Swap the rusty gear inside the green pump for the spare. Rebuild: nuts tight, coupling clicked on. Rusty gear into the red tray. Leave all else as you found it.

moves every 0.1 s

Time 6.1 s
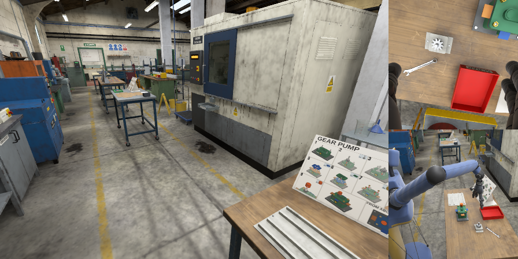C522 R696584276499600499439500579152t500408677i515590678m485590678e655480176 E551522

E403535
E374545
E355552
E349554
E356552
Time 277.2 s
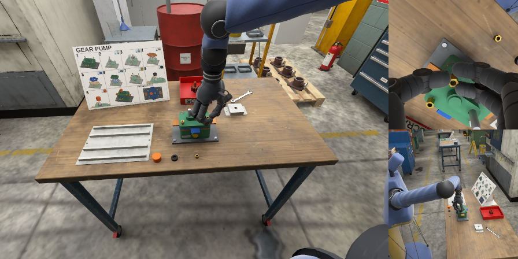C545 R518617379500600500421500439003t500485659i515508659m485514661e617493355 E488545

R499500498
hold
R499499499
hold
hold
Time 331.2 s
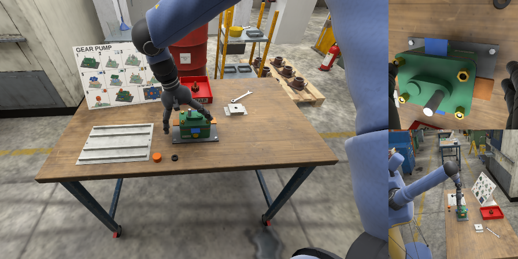C545 R497624382527596501404527494152t500404675i515591678m485590678e564481364 E488545

R499499479t500505502
R494497478t500507503
R494488492t500510505
R498483508t500510505
R500494518t500508503
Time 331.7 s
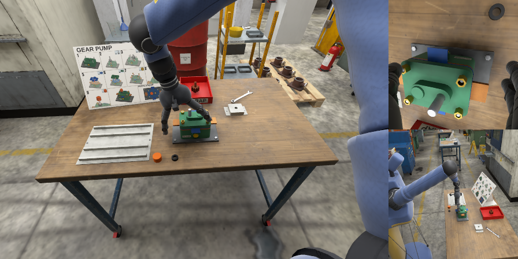C545 R496620380526596501404526495152t500411678i515591678m485590678e565480363 E488545

R500511517t500501500e498510506
R502514503t500497499e498508505
R503507488
R499500478t500502501
R493496478
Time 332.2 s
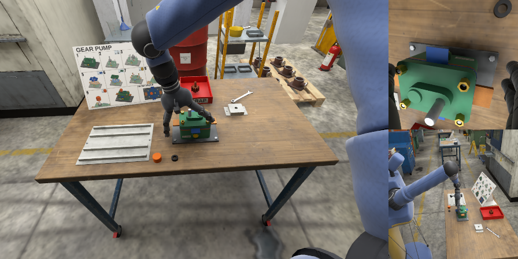C545 R497624378527596501404527494152t500401674i515591678m485590678e564481364 E488545

R494488491t500509504
R499483508t500510504
R501495517t500508503
R500512516t500501500
R501514503t500497499e498509505
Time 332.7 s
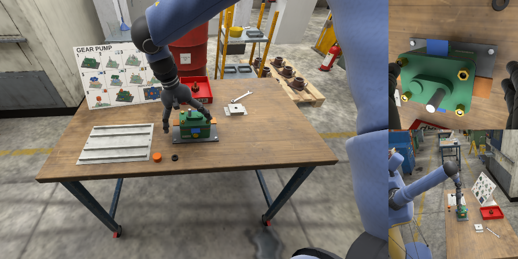C545 R497623383527596501404527495152t500406676i515591678m485590678e564481364 E488545

R502506489e503502501
R498500478t500503502e504500500
R493496478t500506503e501500500
R495489491t500510505e503496498
R501481506t500510504e510492495
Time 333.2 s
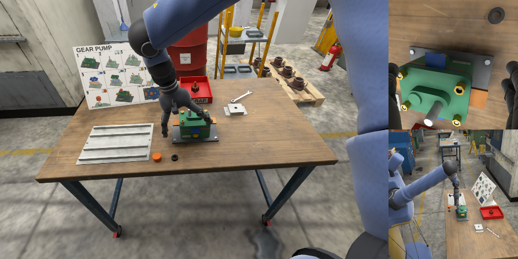C545 R496622377527596502404527494152t500405676i515591678m485590678e564480363 E488545

R503484508t500508503
R502493502t500501500
Rt500497499
hold
Rt500497499
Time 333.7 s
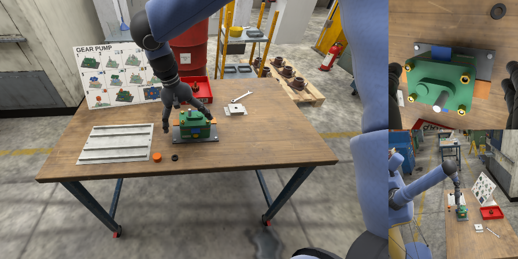C545 R497619379526597501404526495152t500409677i515591678m485590678e566478362 E488545

hold
R499494499
R497485499
R487476500
R473472502e481487493
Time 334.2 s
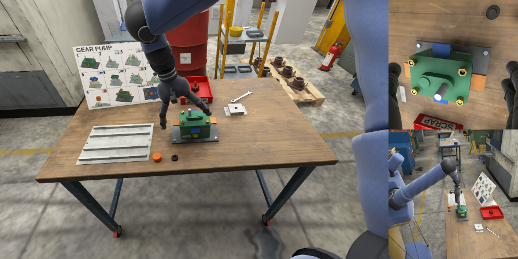C545 R494612380526597501404526495152t500408677i515591678m485590678e565475360 E488545

R459480503e466493496
R449494505500500500500e455503502
R452511505e456514507
R463524504
R479531501
